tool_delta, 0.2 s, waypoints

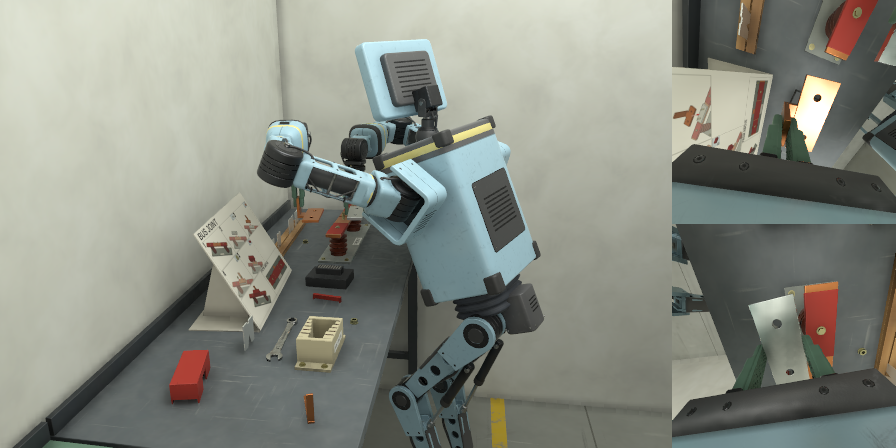R 45 562 1969, -1 100 0, -99 -1 10, 49. L -131 484 1815, 0 100 0, 99 0 -11, 8. Base. Camera 724, -1 29 96, 100 4 0

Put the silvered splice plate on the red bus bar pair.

R500499498500500500490 L500501498499500500492 B506474471
